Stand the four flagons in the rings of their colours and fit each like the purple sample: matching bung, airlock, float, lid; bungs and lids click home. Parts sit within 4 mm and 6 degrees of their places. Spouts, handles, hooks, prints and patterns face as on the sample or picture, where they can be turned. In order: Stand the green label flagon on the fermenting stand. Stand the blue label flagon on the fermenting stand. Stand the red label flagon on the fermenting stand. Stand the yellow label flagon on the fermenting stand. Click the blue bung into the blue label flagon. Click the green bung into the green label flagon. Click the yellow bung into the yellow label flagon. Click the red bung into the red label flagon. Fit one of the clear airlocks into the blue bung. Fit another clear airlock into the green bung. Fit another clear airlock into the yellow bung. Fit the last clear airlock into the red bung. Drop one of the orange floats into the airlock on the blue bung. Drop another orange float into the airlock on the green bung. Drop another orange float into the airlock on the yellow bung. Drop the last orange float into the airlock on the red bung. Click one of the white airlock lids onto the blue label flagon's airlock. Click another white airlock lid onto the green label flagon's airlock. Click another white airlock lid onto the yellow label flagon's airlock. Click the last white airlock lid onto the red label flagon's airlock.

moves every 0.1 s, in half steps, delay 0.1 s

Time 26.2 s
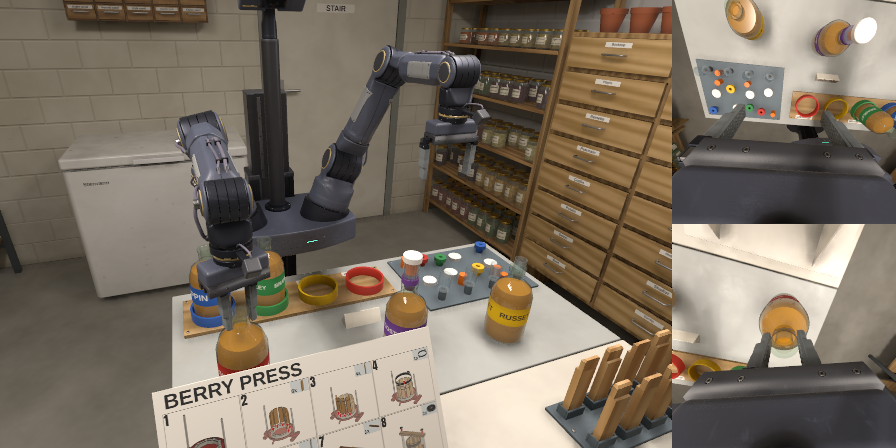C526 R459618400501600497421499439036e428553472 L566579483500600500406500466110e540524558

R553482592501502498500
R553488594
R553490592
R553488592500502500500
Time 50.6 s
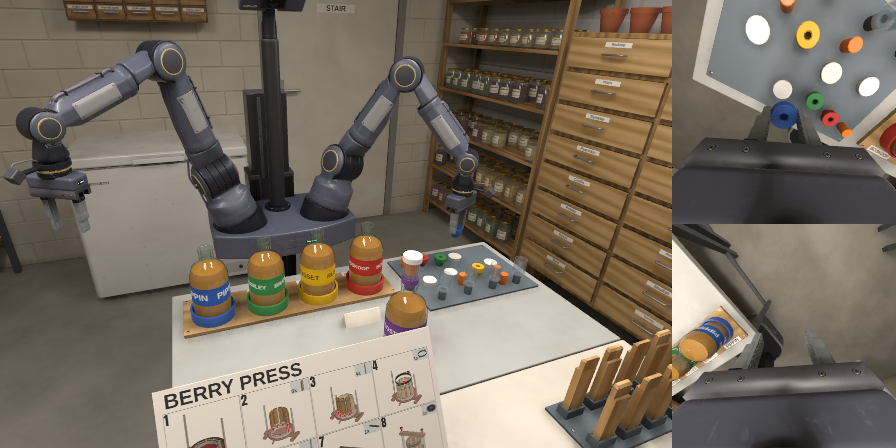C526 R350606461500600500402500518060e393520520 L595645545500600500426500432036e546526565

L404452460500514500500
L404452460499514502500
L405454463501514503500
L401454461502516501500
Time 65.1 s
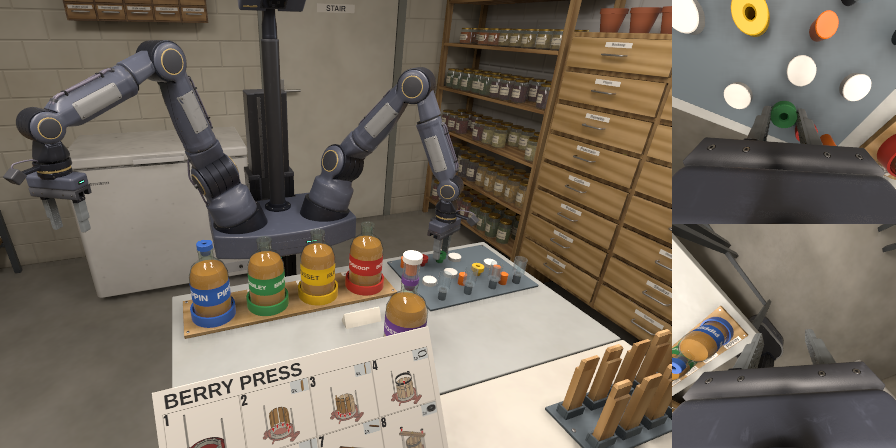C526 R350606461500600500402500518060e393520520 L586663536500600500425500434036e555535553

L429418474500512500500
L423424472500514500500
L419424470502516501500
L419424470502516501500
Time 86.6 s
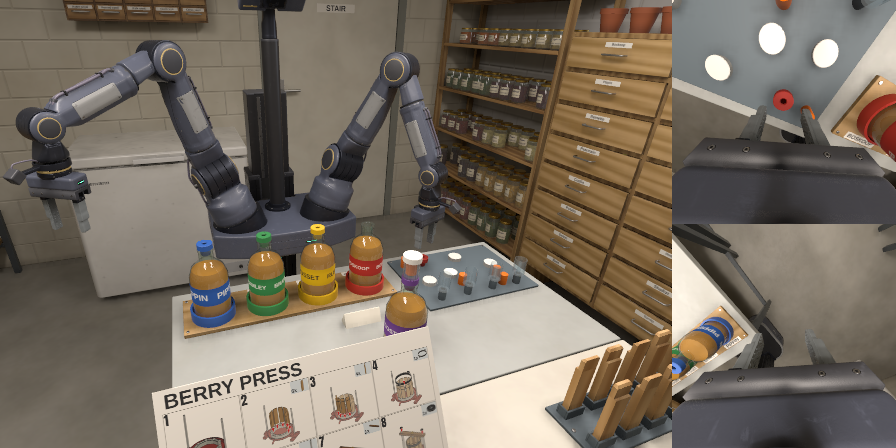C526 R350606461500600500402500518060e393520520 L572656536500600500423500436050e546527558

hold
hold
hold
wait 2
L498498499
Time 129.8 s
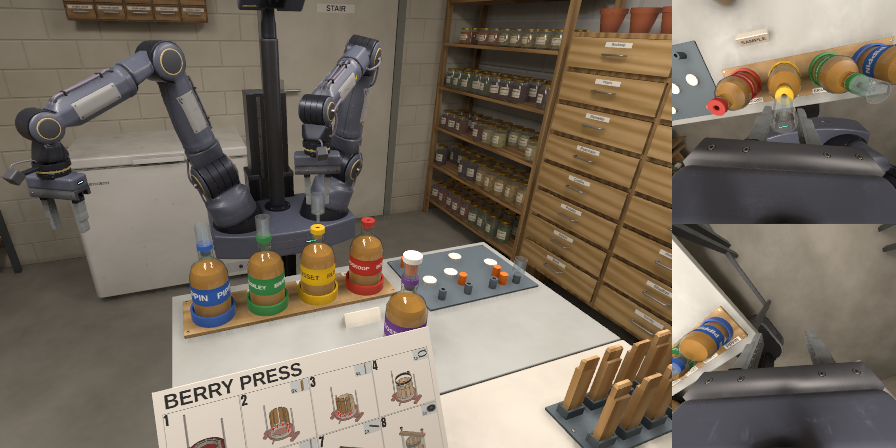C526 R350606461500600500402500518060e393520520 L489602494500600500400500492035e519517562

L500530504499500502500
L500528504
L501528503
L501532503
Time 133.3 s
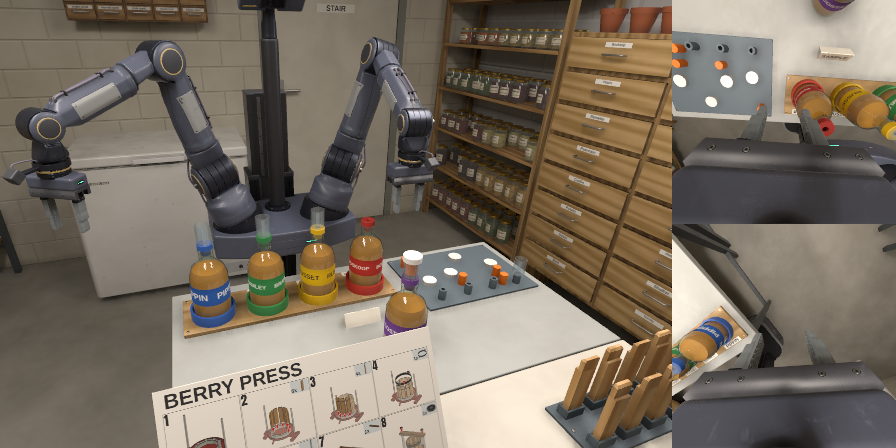C526 R350606461500600500402500518060e393520520 L554612502499600500406499467048e533520569

L601534514501484498500
L603532515498486499500e512512449
L603532515498486499500e518518447
L601532514501486498500
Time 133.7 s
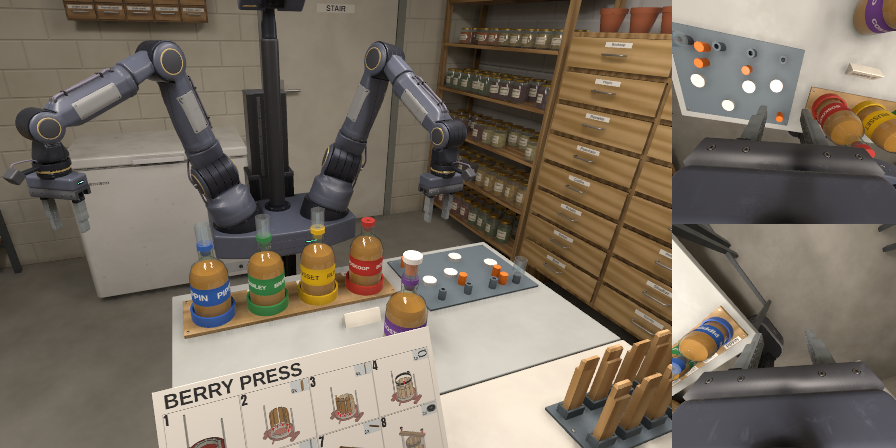C526 R350606461500600500402500518060e393520520 L573619504500600500410500457048e535522561

L601534514501486498500
L600534513498486499500
L601534514498486499500
L601532514500486500500
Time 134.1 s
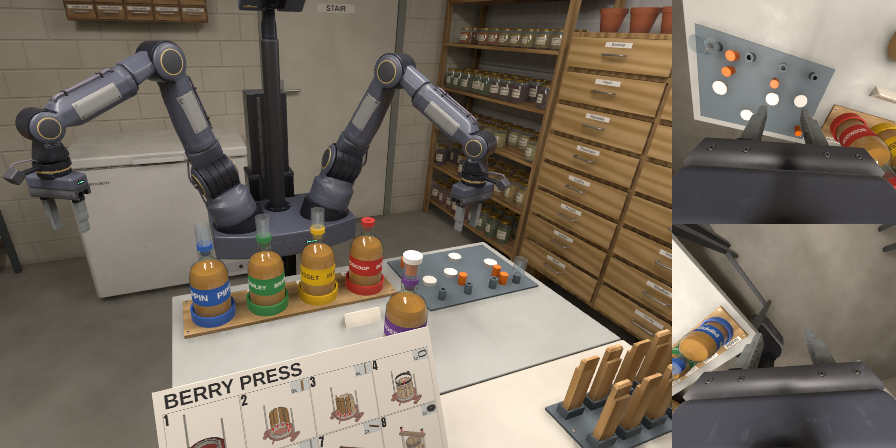C526 R350606461500600500402500518060e393520520 L598627508500600500415500447048e545530547

L603534515500486500500
L601534514499488497500
L600534513499488497500
L600534513498488499500
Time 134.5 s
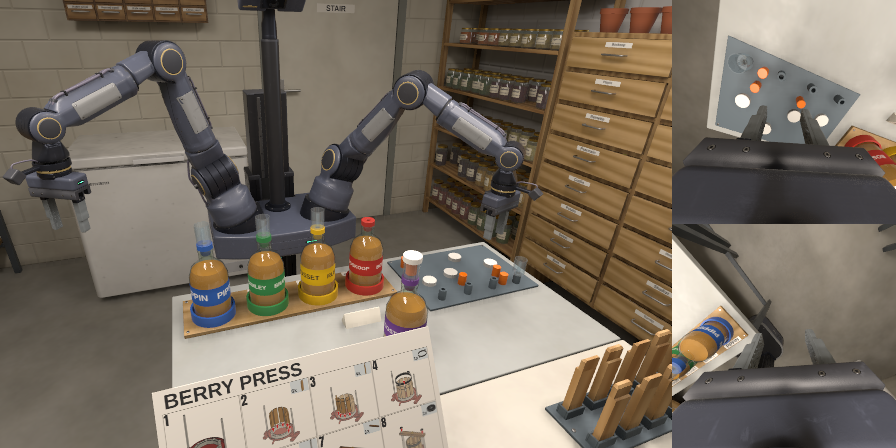C526 R350606461500600500402500518060e393520521 L617634510500600500420500440048e555539542

L596540512500490500500
L583546512501492498500
L554548509499494497500
L522540504498496499500
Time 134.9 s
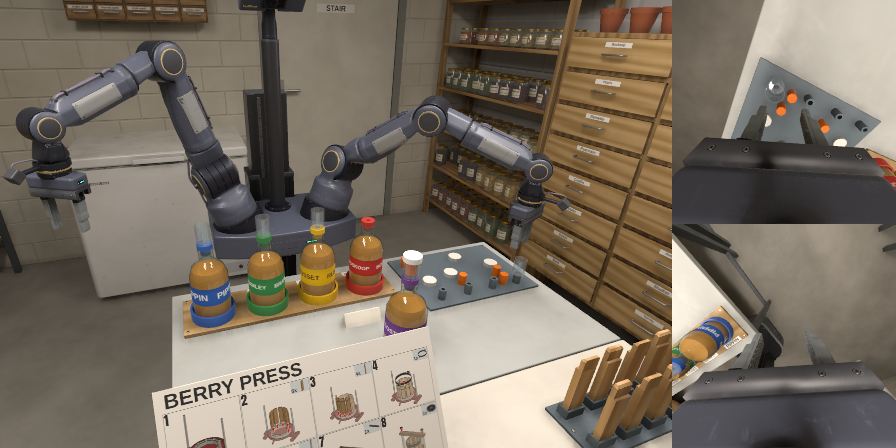C526 R350606461500600500402500518060e393520521 L637643512499600501425500434048e569556538

L506522502
hold
hold
hold
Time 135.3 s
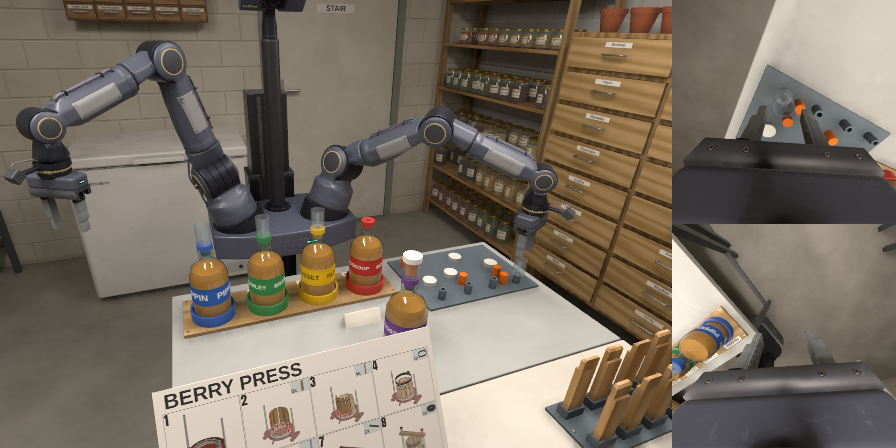C526 R350606461500600500402500518060e393520521 L641648513500600500426500433048e572562537

hold
hold
L496498499
hold
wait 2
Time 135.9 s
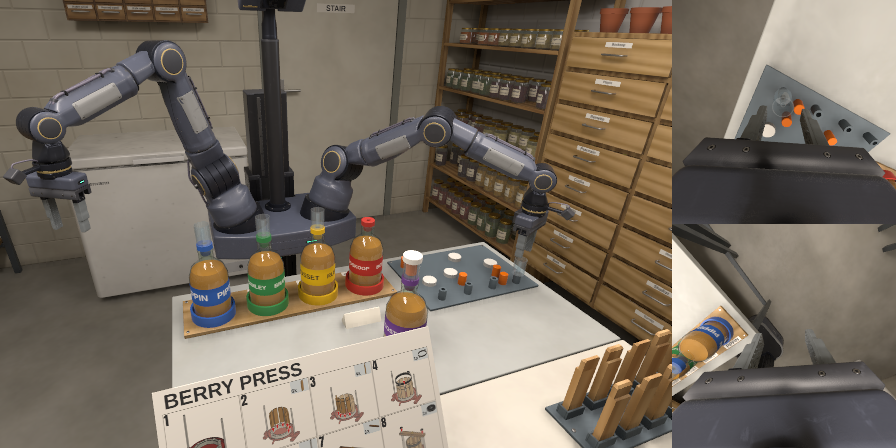C526 R350606461500600500402500518060e393520521 L640648512500600500426500433048e572561537

L497512501
L497528501
L497540501
L499542502
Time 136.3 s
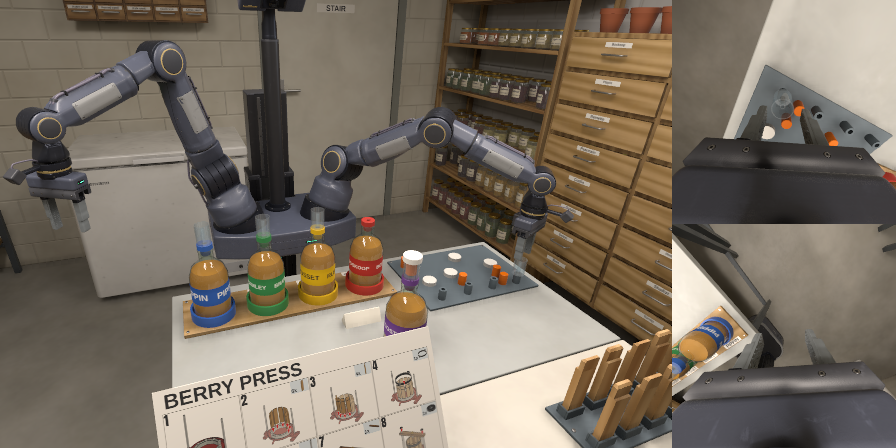C526 R350606461500600500402500518060e393520521 L640651512500600500426500433048e572562537

L499536502
L499524502
L497510501
hold
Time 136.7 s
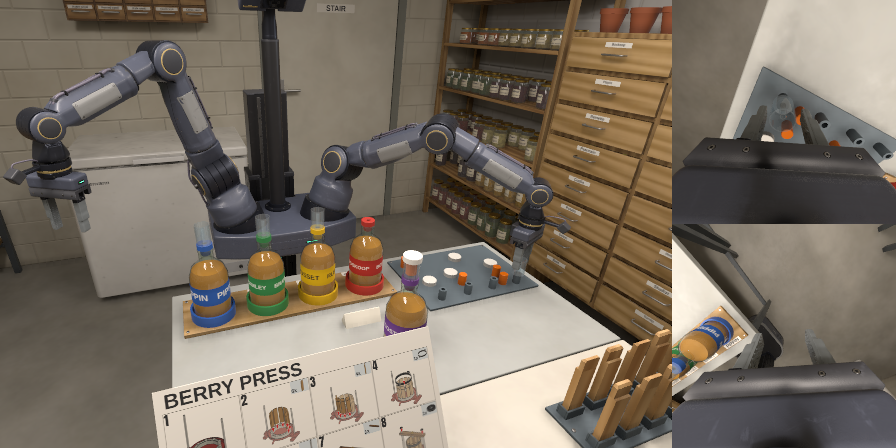C526 R350606461500600500402500518060e393520521 L640659512500600500426500433048e574566536

hold
L499498502501500498483
hold
hold
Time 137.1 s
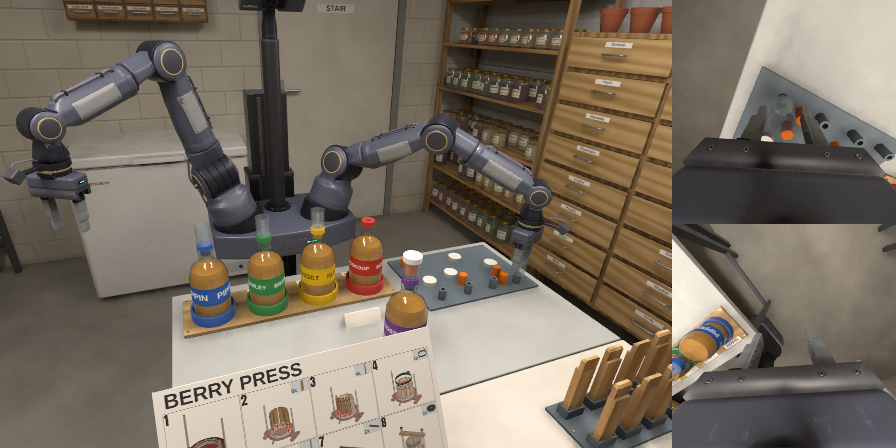C526 R350606461500600500402500518060e393520521 L640660513500600500426500433048e574566536

hold
hold
hold
hold
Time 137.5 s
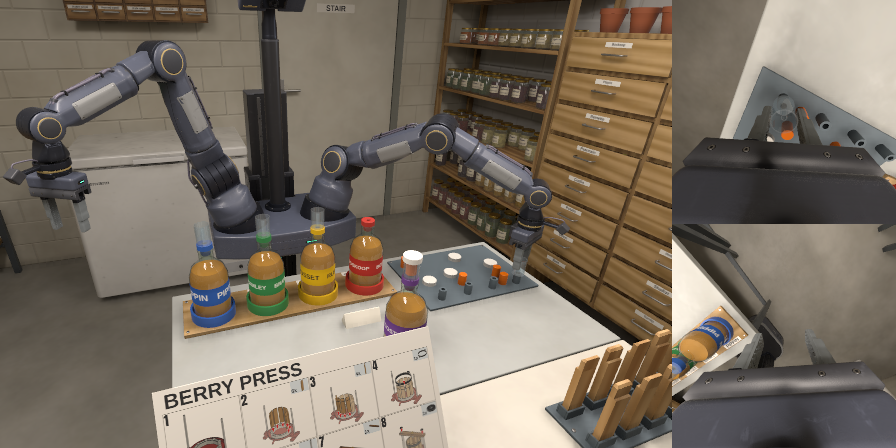C526 R350606461500600500402500518060e393520521 L640660513500600500426500433035e573566536

L498498499500500500495
hold
hold
L497476501
L496452500
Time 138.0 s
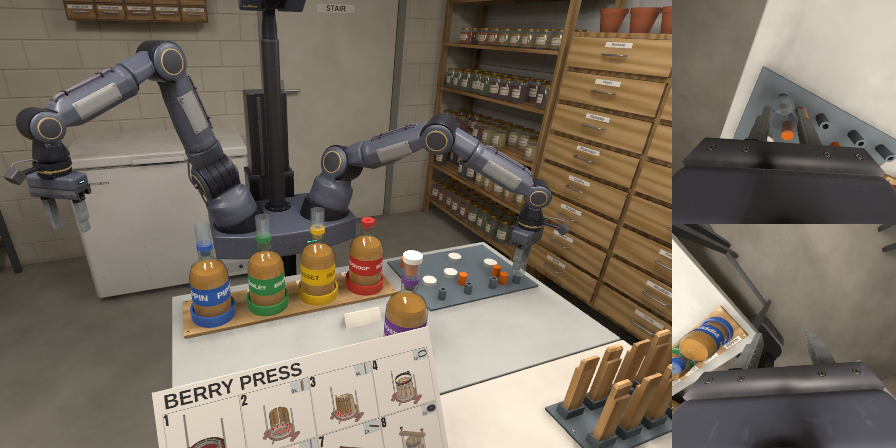C526 R350606461500600500402500518060e393520521 L640659513500600501426501433035e573566536

L487432500497502501500
L470428500499504502500
L441426497500506500504e451426505
L417432499500508500500e435414508
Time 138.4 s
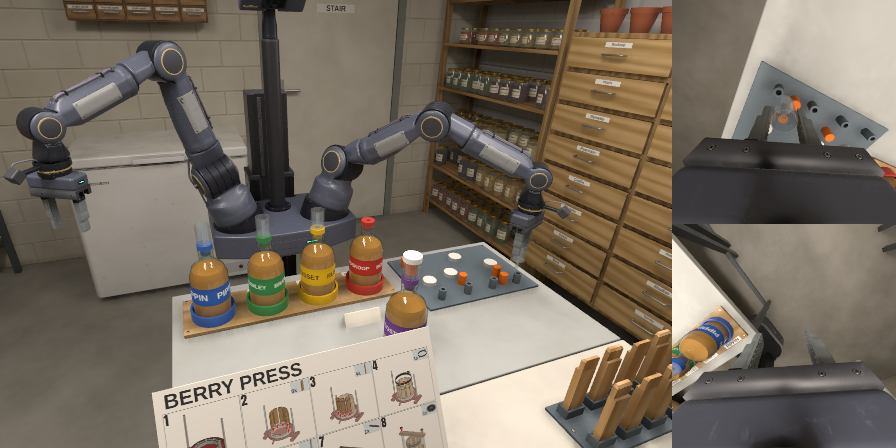C526 R350606461500600500402500518060e393520521 L636645512500600500425500434035e570558538

L403438498500510500500e431414519
L398442499502510501500
L399446497502510501500
L401448497500510500500
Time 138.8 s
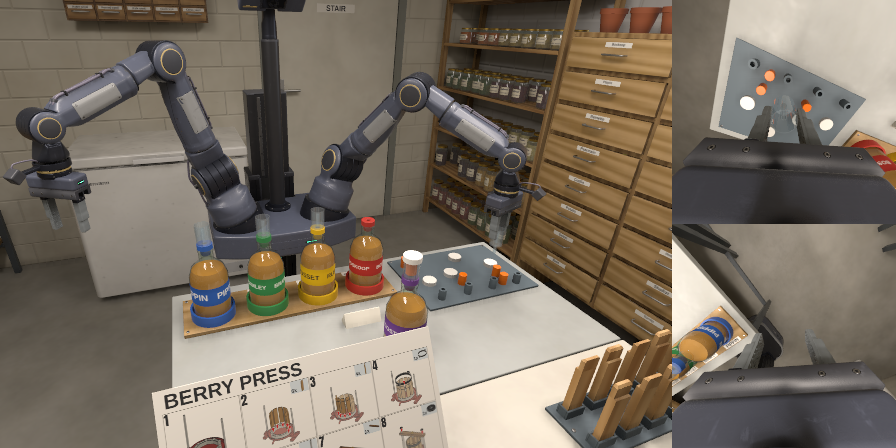C526 R350606461500600500402500518060e393521521 L615632511501600500420501440035e555539542

L399448497499512502500
L401446497501512503500
L400446495502512501500
L401448497502512501500
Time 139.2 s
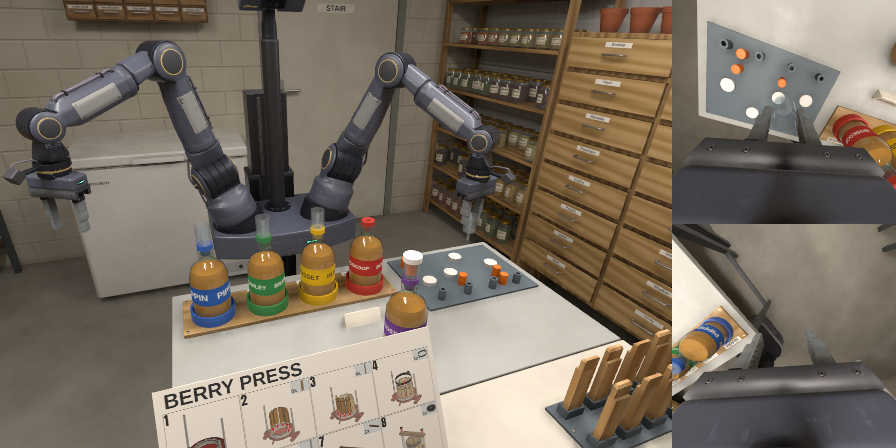C526 R350606461500600500402500518060e393521521 L593621510501600500415500447035e542526553

L399446497500512500500
L401446497499512502500
L397446496499512502500
L401452497502512501500
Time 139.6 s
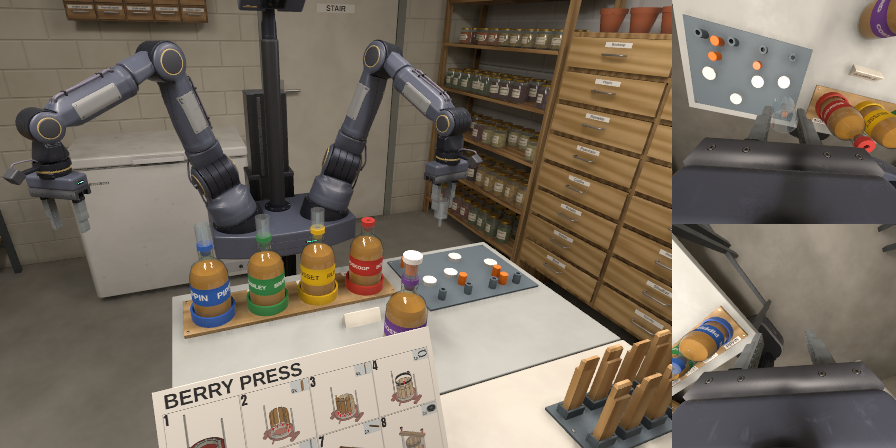C526 R350606461500600500402500518060e393521520 L572610509501600499411500455035e534521569

L397452496502512501500
L397456496499510502500
L393462495499510502500
L391470496500510500500
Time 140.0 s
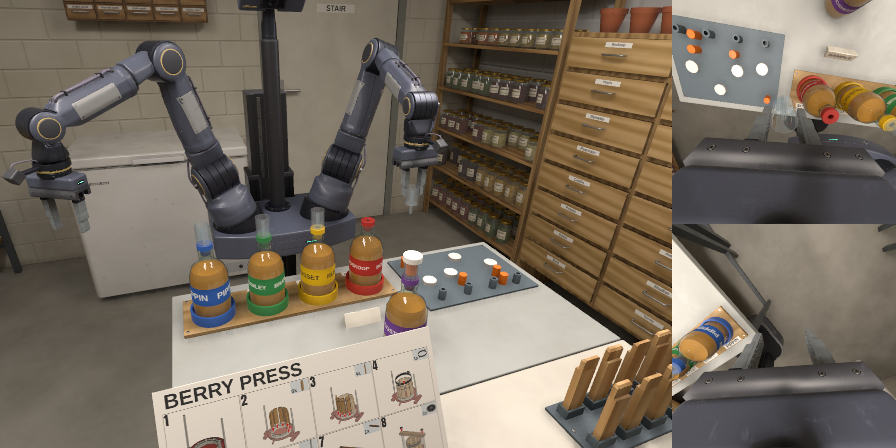C526 R350606461500600500402500518060e393521520 L549600508500600499407500462035e533520581

L394486497500510500500
L398502499501510503500
L426518498501506503500
L456528499499504502500
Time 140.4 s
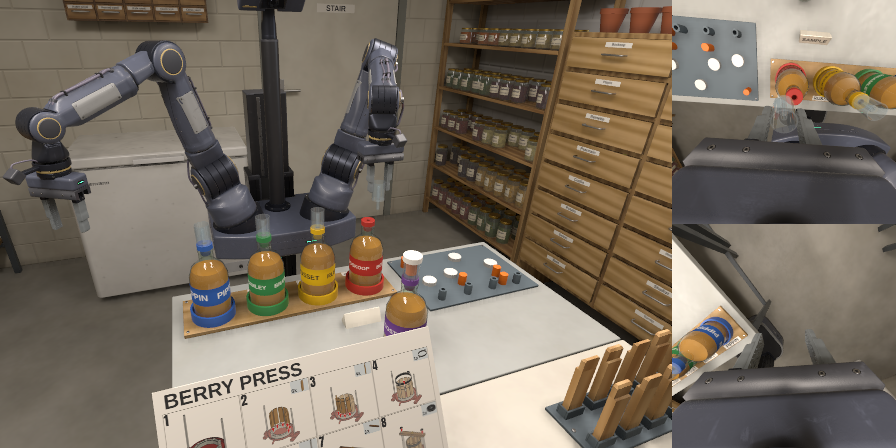C526 R350606461500600500402500518060e393521520 L527598507501600500405501469035e534521583

L480522501
hold
hold
hold
hold
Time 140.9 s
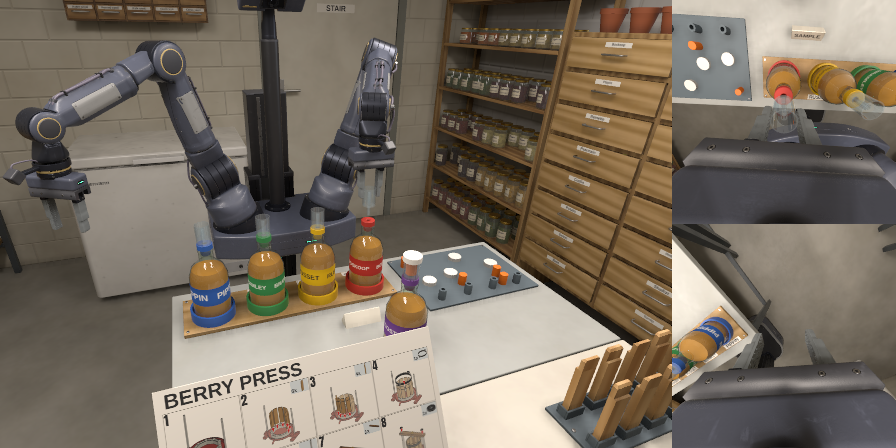C526 R350606461500600500402500518060e393521520 L523602507500600500405500470035e533520581

hold
L504500501
hold
L501500503
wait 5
L499512502
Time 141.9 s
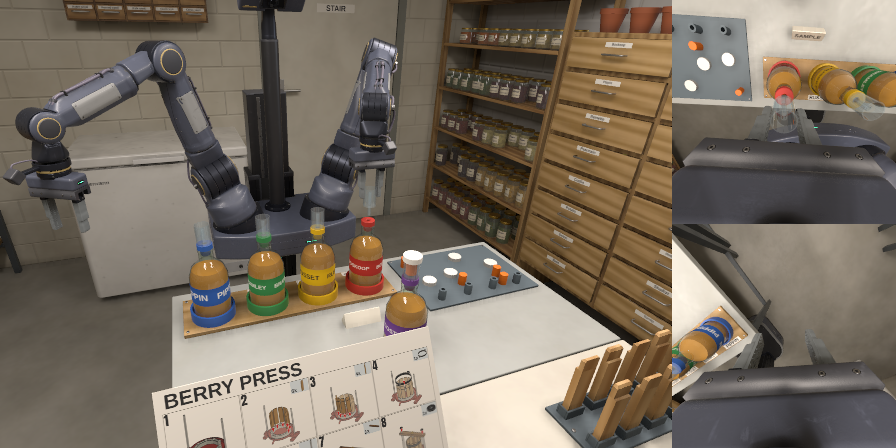C526 R350606461500600500402500518060e393521520 L524602506500600500405500470035e533520581

L497526503
L499530504
L500528504
L501528503
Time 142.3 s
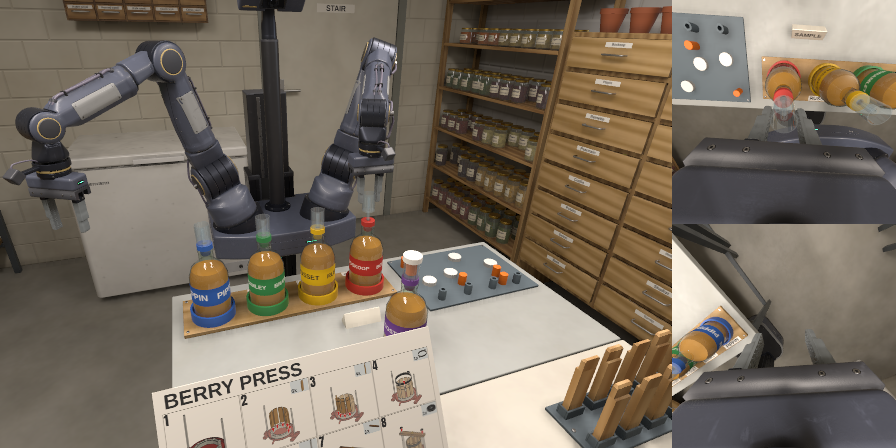C526 R350606461500600500402500518060e393521520 L523607507500600500404500470035e532520579

L501532503
L501534503
L501532503
L500524504
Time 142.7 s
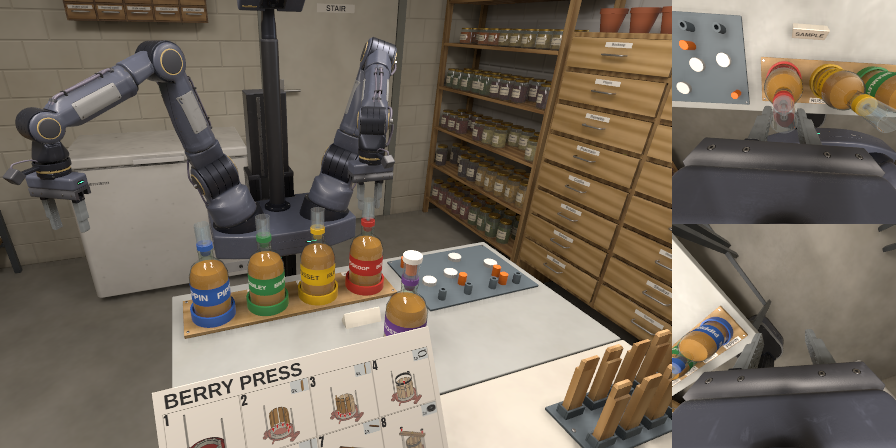C526 R350606461500600500402500518060e393520520 L523612507500600499405500470035e532520577

hold
hold
L499506504
L499500504500500500513
hold
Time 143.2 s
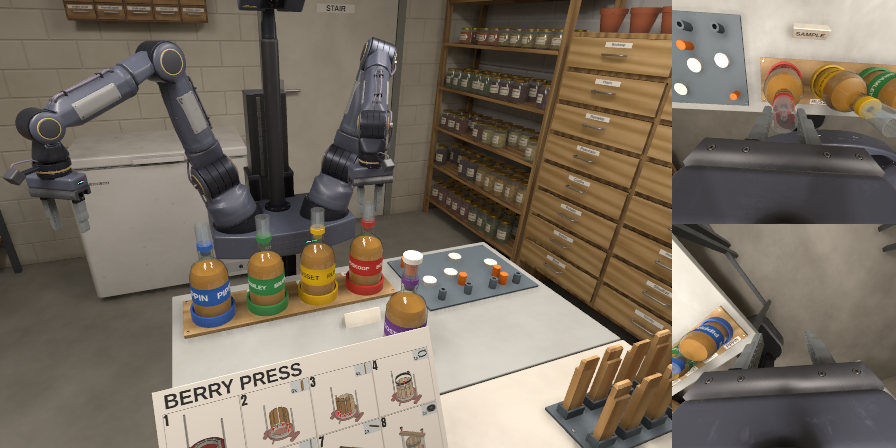C526 R350606461500600500402500518060e393521520 L524613507500600499405500470035e532520577

hold
hold
hold
hold
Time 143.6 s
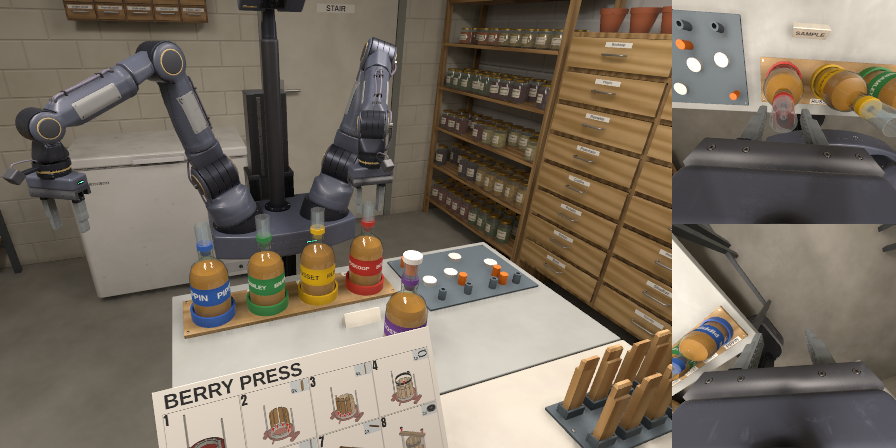C526 R350606461500600500402500518060e393521520 L523613507500600499405500470048e532520577

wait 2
L501474503
L505450504
L520434516500498500500
L538434531500494500497
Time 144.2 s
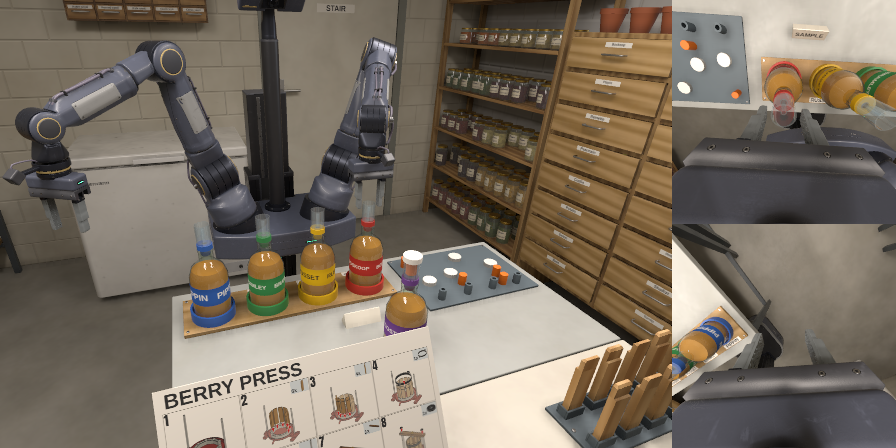C526 R350606461500600500402500518060e393521520 L524608507500600499405500470048e532520579

L558456549500490500500
L570492558503488499500
L565536554503488499500
L552574543500486500495
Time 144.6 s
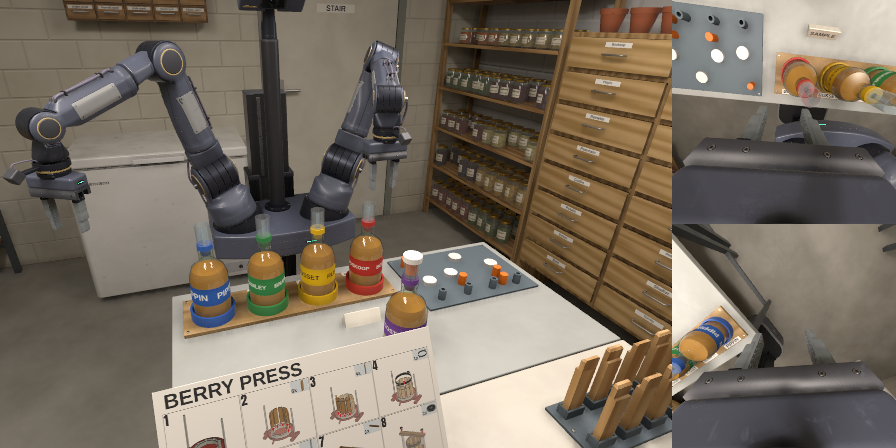C526 R350606461500600500402500518060e393521520 L535599516500600500407500464046e536523592

L544592536500486500500
L541594534501486498497
L539594534501486498500
L539596534500486500500
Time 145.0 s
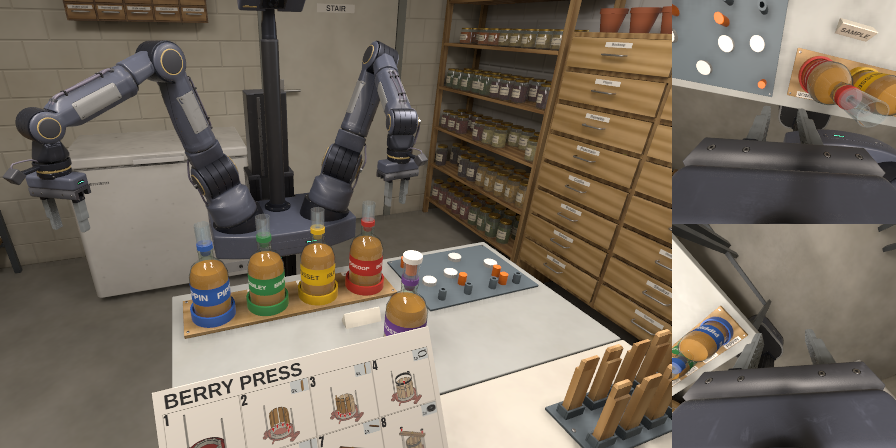C526 R350606461500600500402500518060e393521520 L545617524500600500411500455038e535523592

L539596532500488500500
L538594531498488499500e497490409
L535592528498488499500e504498393
L530586524499490497500
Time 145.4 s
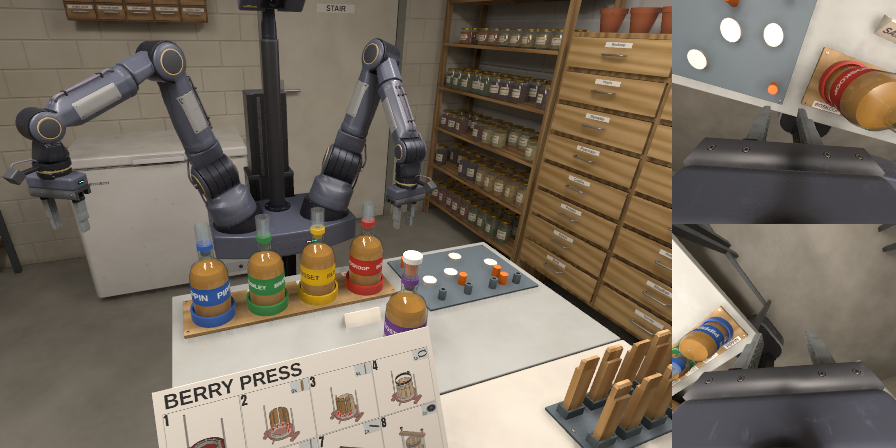C526 R350606461500600500402500518060e393520520 L553638530499600500416500446038e534520577

L519574518501494498500
L508554507500496500500
L503528503
hold
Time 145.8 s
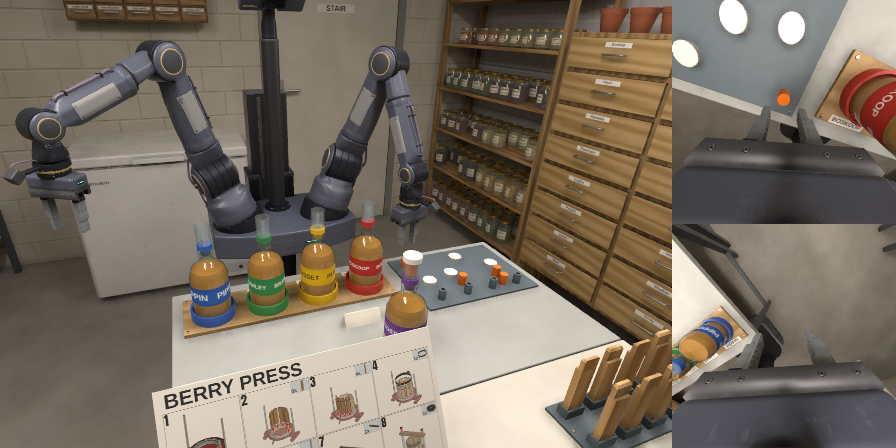C526 R350606461500600500402500518060e393520520 L558654534500600501419500442038e538524557

hold
hold
hold
hold
L500514500
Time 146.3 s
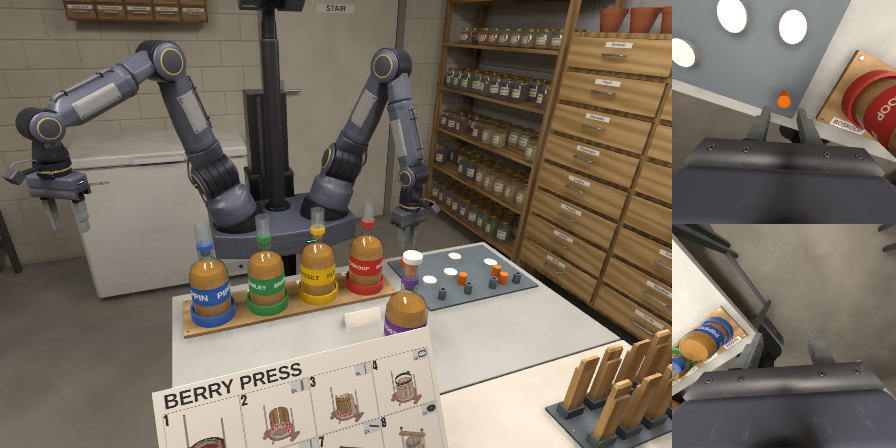C526 R350606461500600500402500518060e393520520 L558655534500600500419500442038e539524556

L500530500
L501540503
L499540502
L499534502
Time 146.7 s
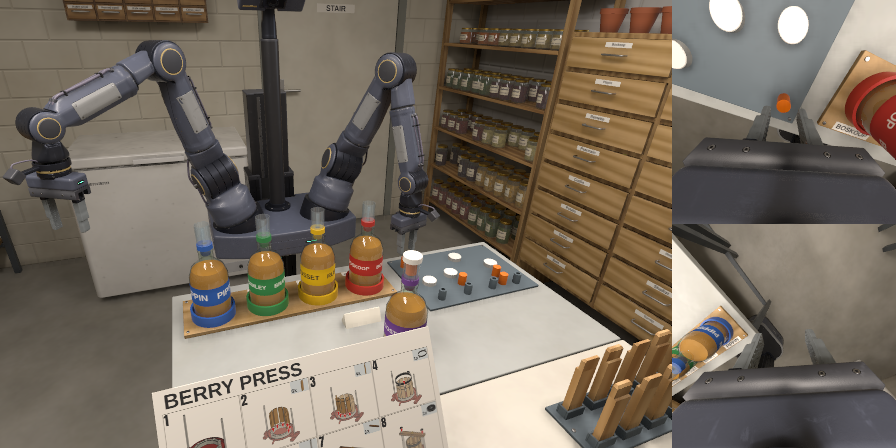C526 R350606461500600500402500518060e393520520 L558661534500600500419500442038e542527551

L499524502
L501512503
hold
hold
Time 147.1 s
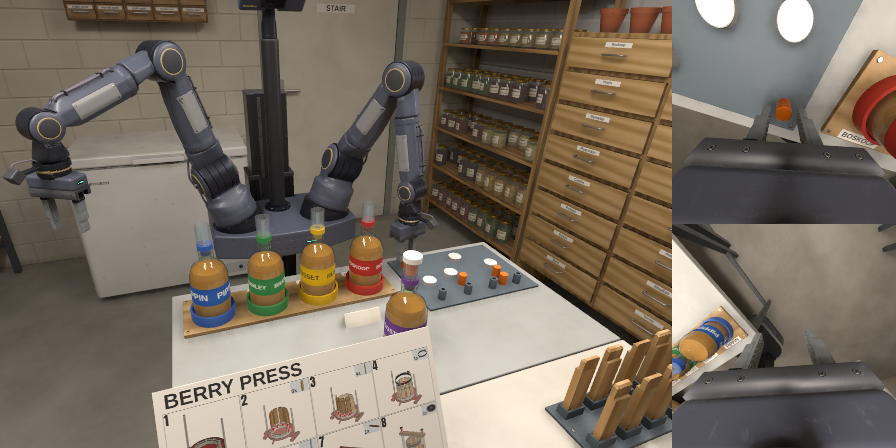C526 R350606461500600500402500518060e393520520 L558667534500600500419500442038e547531546

L499498502498500499483
hold
L499498502500500500500
hold
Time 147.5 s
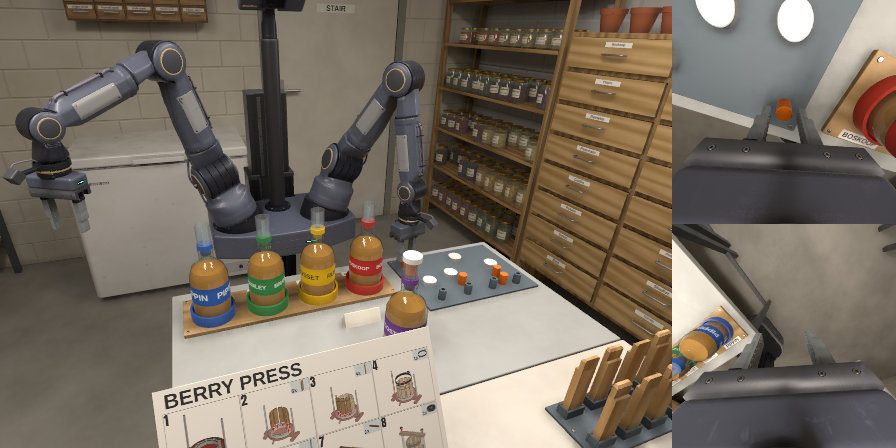C526 R350606461500600500402500518060e393520520 L558667534500600500419500442038e547531546

hold
hold
L499500502500500500496
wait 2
L500474500500502500500
L496446499
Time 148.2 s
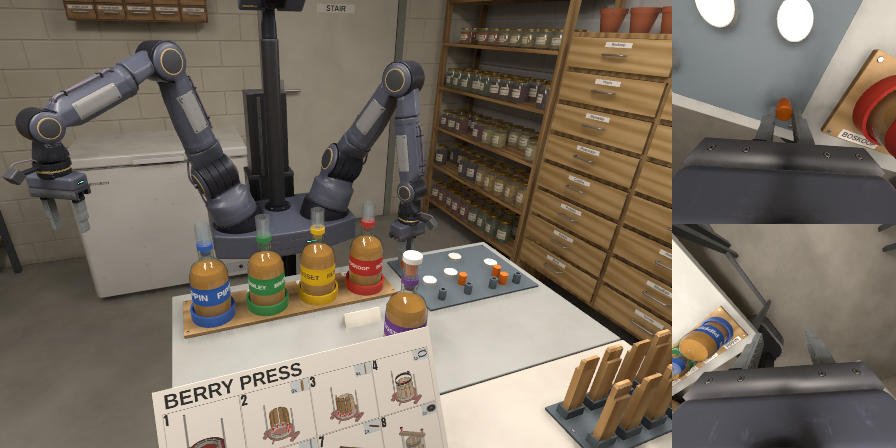C526 R350606461500600500402500518060e393520520 L558666534500600500419500442023e545530547

L487420495500506500500
L479404492500508500500
L472396490500510500500
L468394488500510500500
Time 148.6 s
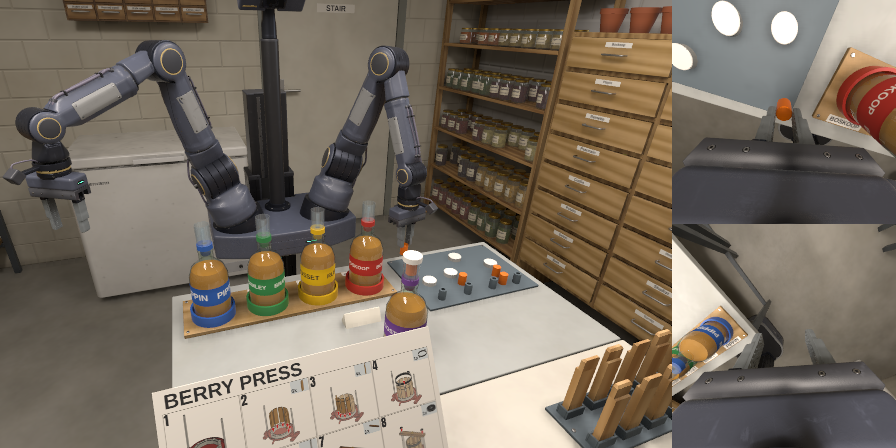C526 R350606461500600500402500518060e393520520 L555651532500600500416500445023e536522561

L468396488502510501500
L470394489502512501500
L470396489500512500500
L467394486500512500500
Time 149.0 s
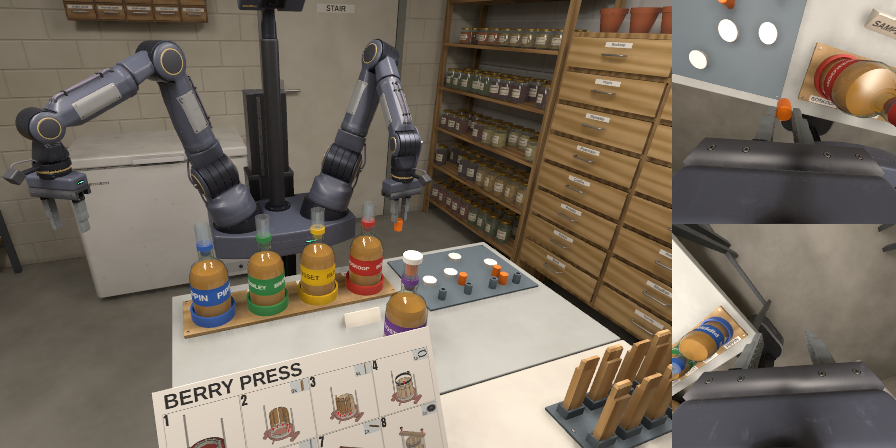C526 R350606461500600500402500518060e393520520 L548628530500600500412500452023e535522591

L461398484502514501500
L453400478502514501500
L439410473500514500500
L429420467500514500500
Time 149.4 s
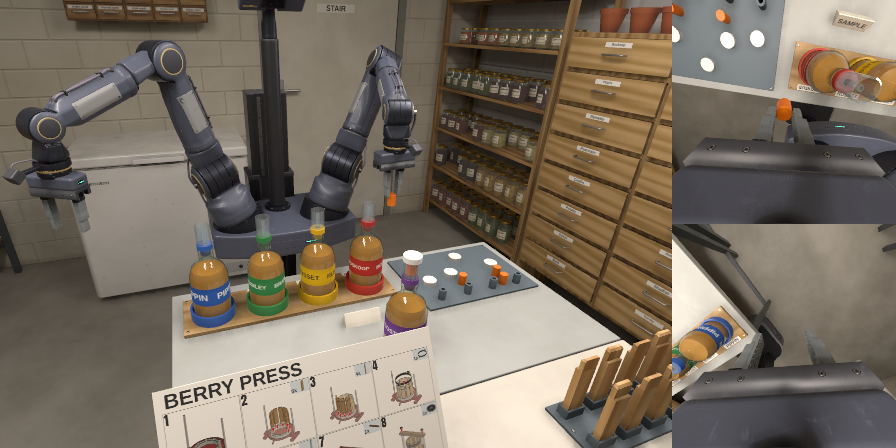C526 R350606461500600500402500518060e393520520 L540607526500600500408500461023e539527601

L418438463499514502500
L409454458499514502500
L403472456500514500500
L399486456500516500500
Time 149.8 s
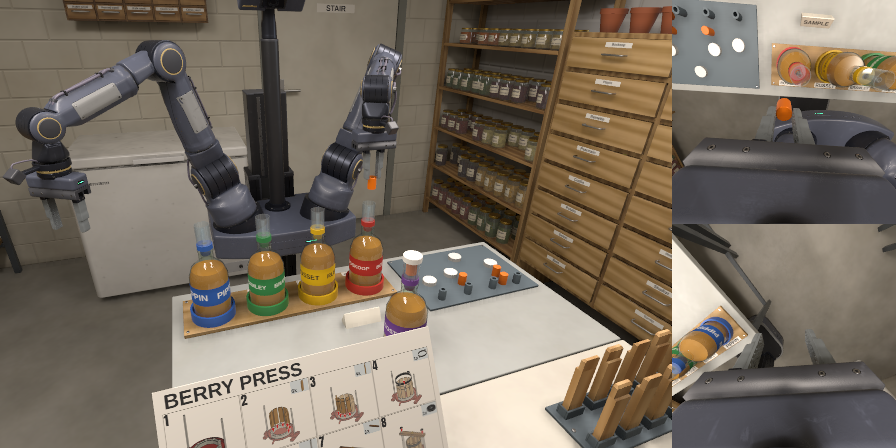C526 R350606461500600500402500518060e393520520 L524593518501600500404500471023e538524594

L397494455499516502500
L399498456499514502500
L400500454499514502500
L398500454499514502500
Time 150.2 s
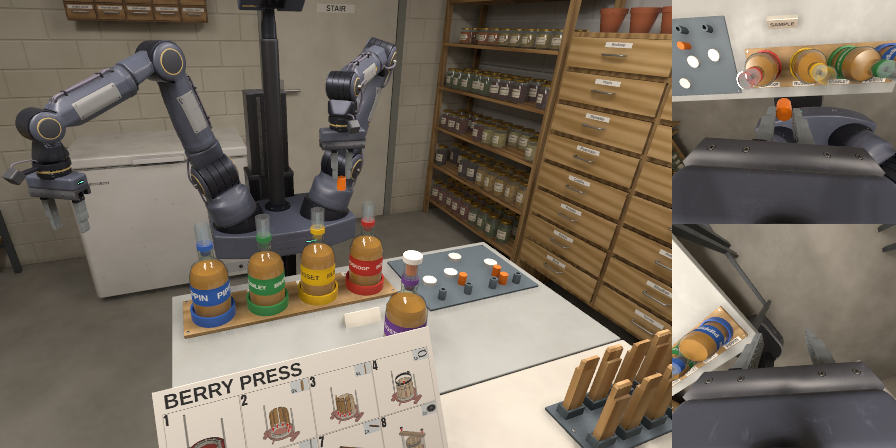C526 R350606461500600500402500518060e393520520 L502591508501600500402501481023e531519579

L400500454499514502500
L401500457499514502500e434494435
L401498457499514502500
L401498457498514499500
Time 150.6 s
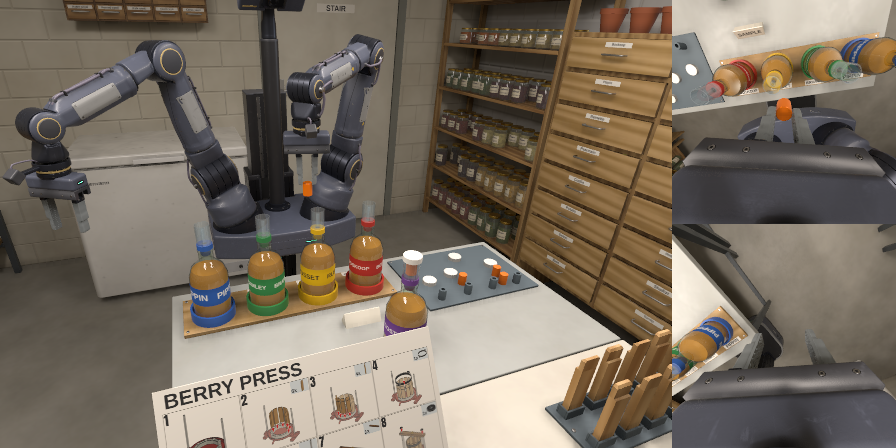C526 R350606461500600500402500518060e393520520 L480591498500600500400500492023e519517564

L403500456498514499500
L400500454499514502500
L401498457499512502500
L405498458499512502500
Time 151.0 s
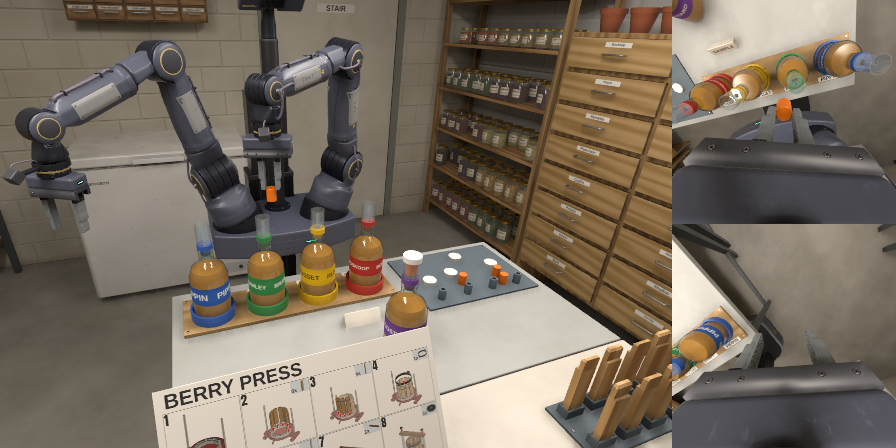C526 R350606461500600500402500518060e393520520 L458591487501600500400501503023e503519550

L403500458497512501500
L403504456497510501500
L405506458500510500500
L410512460500510500500
